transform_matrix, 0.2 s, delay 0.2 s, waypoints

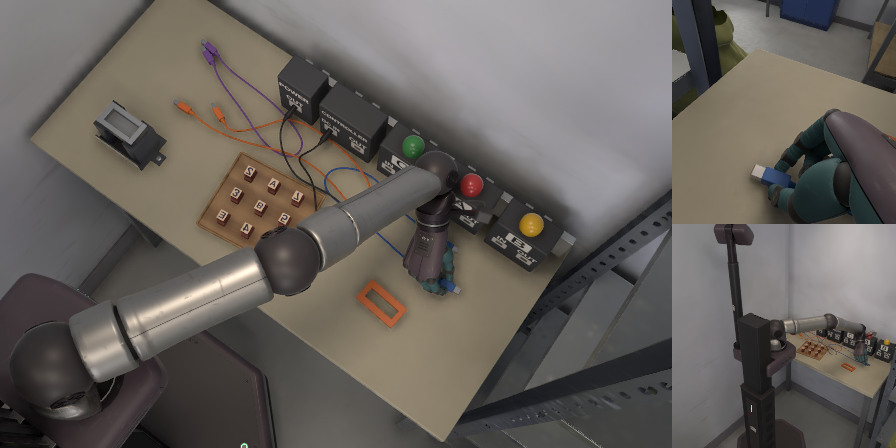R 566 -374 16, 4 -47 -88, -100 -8 0, 2, tips 13 35 124, 16 60 126, 6 44 70, -9 40 62, -21 40 56. Camera 183 -386 1461, 24 16 -96, 58 -81 0
matrix: 0.075 -0.996 0.037 0.566 -0.879 -0.084 -0.469 -0.374 0.471 0.002 -0.882 0.016; gripper: 0.002; thumb: 0.013 0.035 0.124; index: 0.016 0.060 0.126; middle: 0.006 0.044 0.070; ring: -0.009 0.040 0.062; little: -0.021 0.040 0.056

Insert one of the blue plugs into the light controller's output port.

matrix: 0.076 -0.996 0.037 0.567 -0.879 -0.084 -0.470 -0.373 0.471 0.003 -0.882 0.040; gripper: 0.000; thumb: 0.014 0.040 0.123; index: 0.016 0.055 0.124; middle: 0.006 0.044 0.067; ring: -0.010 0.041 0.059; little: -0.021 0.040 0.054
